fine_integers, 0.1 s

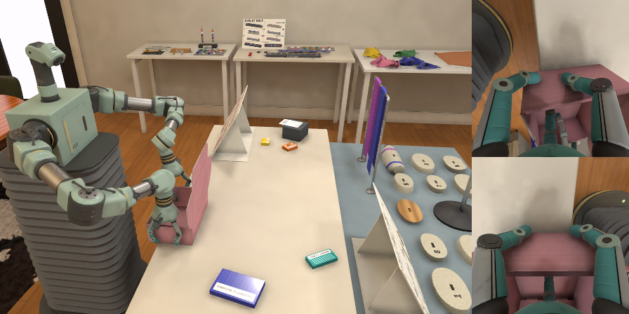R 481 -189 21, 0 -5 -100, -86 52 -2, 83, tips 0 -43 146, 37 22 146, -56 28 148. L 454 54 42, 22 -15 -96, 87 48 12, 44, tips 0 28 145, 24 -13 145, -30 -18 146. Base. Camera 895 -1204 942, -13 86 -48, 99 14 -2
48127,-18893,2142,15298,-27133,641,8279,0,-4289,14640,3691,2164,14635,-5582,2812,14762,45402,5355,4241,14725,24665,-318,4418,0,2824,14543,2412,-1268,14491,-2996,-1764,14600,0,0,0

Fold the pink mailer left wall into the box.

47639,-18930,922,15043,-26959,1402,6653,0,-4248,14659,3695,2179,14628,-4482,2412,14762,45455,5292,4122,14656,24695,68,2892,0,2424,14443,2012,-1169,14391,-2408,-1375,14456,-10,-9,-4
